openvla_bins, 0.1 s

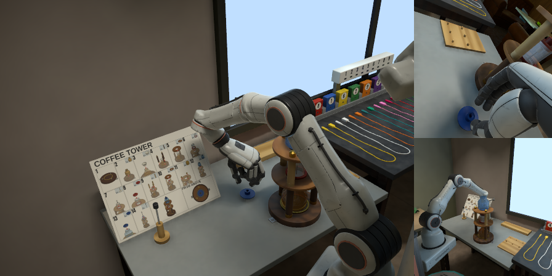R 147 159 1369, 8 85 52, 98 4 -21, 29, tips 21 41 177, 34 91 178, 9 91 178, -14 57 94, -30 55 85. Base. Camera 935, -7 -85 -52

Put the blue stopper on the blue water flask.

128 129 128 128 128 128 54 128 128 128 128 128 128 128 128 128 128 128 128 128 128 128 128 128 128
